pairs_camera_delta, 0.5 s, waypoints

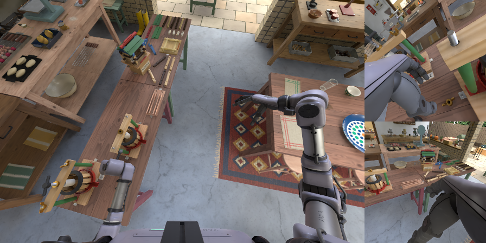R 292 -38 576, -42 55 72, -51 -80 31, 96, tips 15 -12 123, 26 105 124, 5 106 125, -16 106 122, -40 102 103. L -431 274 777, 1 36 93, 100 4 -3, 50, tips 15 -14 124, 23 -79 125, 5 -80 125, -11 -40 66, -27 -37 59. Base. Head 0 69. Camera 981, 0 -36 -93

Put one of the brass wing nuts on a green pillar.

R: position x=+0 y=+0 z=+0 thumb thumb_x=+0 thumb_y=+0 thumb_z=+0 | L: position x=+0 y=+32 z=+84 rotation rx=+0.0 ry=-1.3 rz=-2.4 grip=+1 thumb thumb_x=+0 thumb_y=+1 thumb_z=+0 index index_x=+0 index_y=+0 index_z=+0 middle middle_x=+0 middle_y=+0 middle_z=+0 ring ring_x=+0 ring_y=+0 ring_z=+0 little little_x=+0 little_y=+0 little_z=+0 | base forward=+0 left=+0 turn_left=+0.0
